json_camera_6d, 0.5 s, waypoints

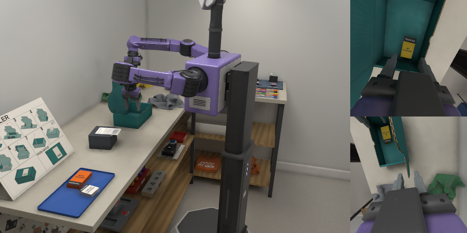R -276 -250 2102, -9 99 4, -96 -10 26, 30. L -241 -50 1916, 3 86 52, 97 10 -21, 60. Base. Camera 768, 1 -93 -37
{"right": {"position": [-0.276, -0.250, 2.102], "rotation": [-0.266, 0.012, -0.964, -0.959, -0.100, 0.263], "gripper": 0.030}, "left": {"position": [-0.241, -0.050, 1.916], "rotation": [0.233, -0.508, 0.829, 0.972, 0.096, -0.214], "gripper": 0.060}, "base": [0.000, 0.000, 0.000]}

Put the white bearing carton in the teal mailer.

{"right": {"position": [-0.276, -0.250, 2.101], "rotation": [-0.266, 0.014, -0.964, -0.959, -0.100, 0.263], "gripper": 0.030}, "left": {"position": [-0.270, 0.024, 1.717], "rotation": [-0.179, -0.499, 0.848, 0.982, -0.045, 0.181], "gripper": 0.070}, "base": [0.000, 0.000, 0.000]}
